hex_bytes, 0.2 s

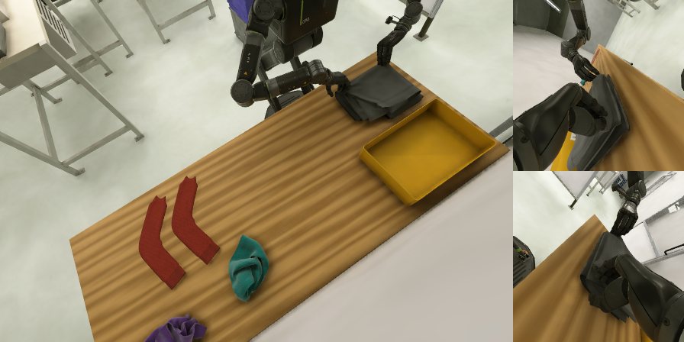R 250 932 803, 17 98 -10, 83 -9 56, 31, tips 15 24 124, 22 70 125, 4 69 124, -13 74 121, -28 72 109. L 478 925 948, -10 84 -53, 87 34 37, 0, tips 14 -35 124, 24 -47 125, 4 -48 126, -13 -47 122, -28 -49 109. Base. Camera 1786, -12 91 40, 99 14 0

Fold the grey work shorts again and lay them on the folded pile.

7F777A7CC84082E815AE58008008007F77F48018008008008047DF80B8008008008017FB7FF800800800FFF800800800800800800800800800800800800800800800800800800
